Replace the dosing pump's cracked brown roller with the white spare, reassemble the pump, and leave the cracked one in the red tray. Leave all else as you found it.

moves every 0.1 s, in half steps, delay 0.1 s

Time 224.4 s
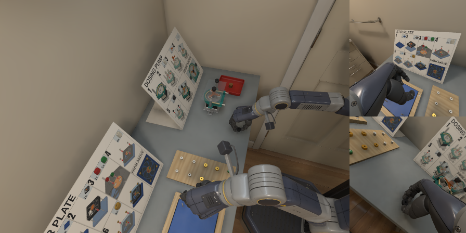C553 R554702377500600500402500521014t515530625i524560626m506559626r490541566l478539560e656662368 L498652295478588542589500546015t515474624i515432625m506457574r490460566l479461559e589662277

Rt501514496i499493497m500496497r500500497l501500497
Rl501500497
Rr500500497l501500497
R502490499498494501500i499493498r500500497l501500497
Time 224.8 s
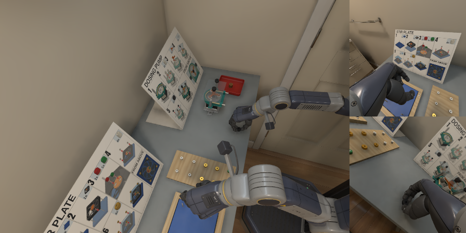C553 R554702377500600500402500521012t514532624i524559625m506559625r490540563l479539557e656662368 L498652295478588542589500546015t515474624i515432625m506457574r490460566l479461559e589662277

R502476499498488501500r500500497
R501464502501480502500r500500497l500500498
R499462502501468502500
R495462505500462500500t502513497r500501497l500501498
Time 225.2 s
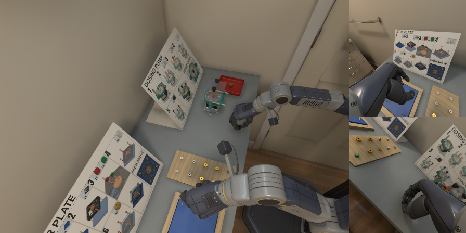C553 R553696378500600500400500506012t514532624i525558626m506559625r491540559l479539554e655662368 L498652295478588542589500546015t515474624i515432625m506457574r490460566l479461559e589662277

R493462506500462500500
R491462506500460500500
R490462509500460500500m500495498r499501499l500501499
R489464511500460500500
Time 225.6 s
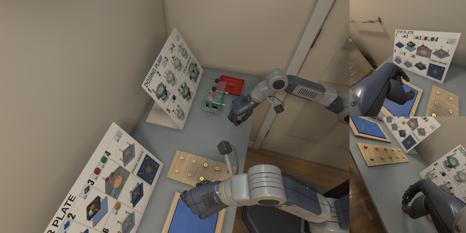C553 R551688379500600500403500476012t514532624i525559626m506559625r490541557l479540552e645663368 L498652295478588542589500546015t515474624i515432625m506457574r490460566l479461559e589662277

R487466512500460500500
R485468514500462500500t503512496r500501499l500501499
R483468515500462500500
R484470517500462500500
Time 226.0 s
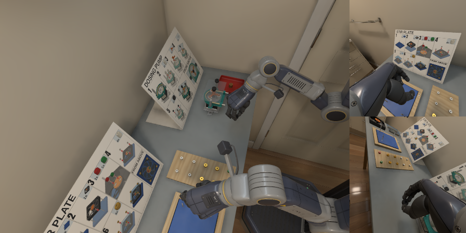C553 R548681382500600500414500449012t515532624i525559626m507559625r490542556l478542551e632663372 L498652295478588542589500546015t515474624i515432625m506457574r490460566l479461559e589662277

R482472517500462500500
R480474518500460500500
R480474518500460500500
R478474518500462500500t502513496i498492497
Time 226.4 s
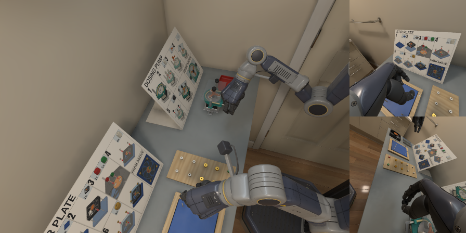C553 R543675386500600500433499426012t515532624i525559626m507559625r490542556l478542551e618659378 L498652295478588542589500546015t515474624i515432625m506457574r490460566l479461559e589662277

R478476518500462500500m499494498
R477478521500462500500
R477480521500462500500
R477482521502460499500
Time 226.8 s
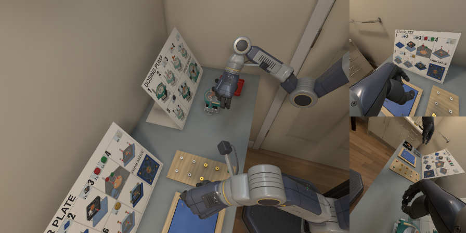C553 R537671390500600500457499410011t515532624i525559626m506559625r490542556l478542551e606652385 L498652295478588542589500546015t515474624i515432625m506457574r490460566l479461559e590662277

R475484521502462499500
R475484521500462500500
R475486523500462500500
R473490524500462500500
